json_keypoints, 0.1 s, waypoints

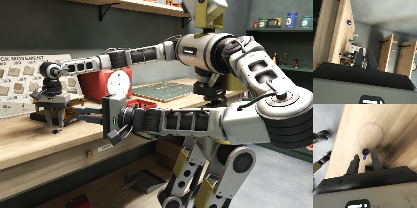R 594 -139 36, 0 0 -100, 95 -31 0, 34. L 484 158 170, 86 -52 0, 0 0 100, 12. Base. Camera 463 780 370, -28 -92 -27, -96 28 3
{"right": {"points": [593.4, -139.0, 156.5, 567.9, -130.8, 36.4, 619.3, -147.5, 36.5]}, "left": {"points": [381.6, 220.0, 170.6, 484.4, 157.9, 186.4, 484.3, 158.1, 154.0]}, "base": [0.0, 0.0, 0.000]}

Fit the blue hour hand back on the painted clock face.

{"right": {"points": [592.7, -139.9, 156.6, 567.1, -131.8, 36.5, 618.6, -148.5, 36.6]}, "left": {"points": [382.2, 231.7, 172.6, 485.3, 170.2, 188.6, 485.3, 170.3, 156.3]}, "base": [-0.2, -0.2, 0.000]}
